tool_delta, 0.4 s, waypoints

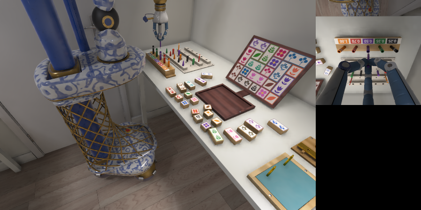R 9 335 996, 0 100 1, 8 0 100, 2, tips 0 -9 145, 7 4 145, -8 4 145. Base. Camera 1312, -1 65 76, 100 2 0

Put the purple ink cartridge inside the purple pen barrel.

R500499523500500500499t500510494i487492492m514492491
